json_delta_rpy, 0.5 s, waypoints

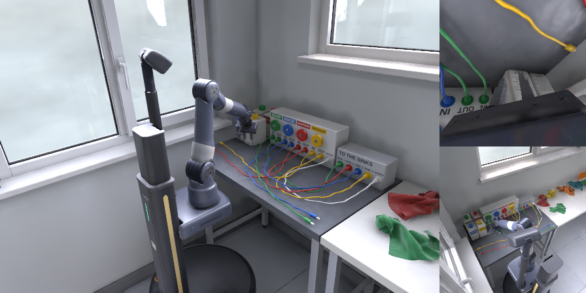R 498 168 84, 39 35 -85, -59 81 6, 28. Base. Camera -585 -1111 812, 51 75 -42, 81 -59 -6

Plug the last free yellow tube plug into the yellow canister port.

{"arm": {"position": {"x": -52.3, "y": 80.1, "z": -12.6}, "rotation": {"roll": 2.9, "pitch": -4.2, "yaw": 34.6}}, "base": {"forward": -0.3, "left": 0.0, "turn_left": 0.0}}
